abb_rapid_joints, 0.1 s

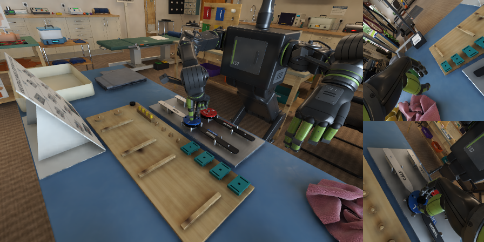R joints 94 -13 -107 42 -59 115 25, 453 28 63, 0 0 -100, -86 -50 0, 19, tips 15 29 124, 24 63 125, 6 64 125, -10 43 56, -22 42 50. L joints 86 78 -67 108 76 -76 30, 479 392 181, 0 1 -100, -100 -1 0, 24, tips 15 -27 125, 24 -67 125, 6 -67 125, -10 -40 66, -21 -39 60. Torso joints 324. Base. Camera 906 457 440, -57 -62 -55, -76 65 4
T_ROB_R: MoveAbsJ [94.3,-13.2,-107.3,41.6,-58.5,115.3,24.9], vmax, fine, tool0;
T_ROB_R: g_MoveTo 19.1;
T_ROB_R: Set_thumb [14.7,29.5,123.8];
T_ROB_R: Set_index [24.1,63.3,125.3];
T_ROB_R: Set_middle [6.0,63.9,125.0];
T_ROB_R: Set_ring [-10.1,43.3,55.8];
T_ROB_R: Set_little [-22.0,42.1,50.5];
T_ROB_L: MoveAbsJ [86.4,78.1,-67.4,108.1,76.2,-76.4,30.1], vmax, fine, tool0;
T_ROB_L: g_MoveTo 24.2;
T_ROB_L: Set_thumb [14.9,-27.4,124.7];
T_ROB_L: Set_index [23.6,-66.6,125.4];
T_ROB_L: Set_middle [6.0,-66.5,125.4];
T_ROB_L: Set_ring [-9.8,-40.2,66.1];
T_ROB_L: Set_little [-21.2,-39.1,59.7];
Set_torso [323.9];
Set_base [0.0,0.0,0.0];

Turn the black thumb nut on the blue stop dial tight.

T_ROB_R: MoveAbsJ [92.7,-6.6,-102.7,44.2,-51.1,108.1,49.9], vmax, fine, tool0;
T_ROB_R: g_MoveTo 4.2;
T_ROB_R: Set_thumb [17.4,44.3,119.4];
T_ROB_R: Set_index [22.6,55.1,122.8];
T_ROB_R: Set_middle [5.9,56.4,122.3];
T_ROB_R: Set_ring [-10.4,42.6,56.0];
T_ROB_R: Set_little [-21.4,41.6,50.8];
T_ROB_L: MoveAbsJ [86.4,78.1,-67.4,108.1,76.3,-76.4,30.0], vmax, fine, tool0;
T_ROB_L: g_MoveTo 24.3;
T_ROB_L: Set_thumb [15.1,-26.7,124.4];
T_ROB_L: Set_index [23.8,-66.5,124.6];
T_ROB_L: Set_middle [6.0,-66.9,124.9];
T_ROB_L: Set_ring [-9.9,-39.5,66.0];
T_ROB_L: Set_little [-20.6,-39.1,59.3];
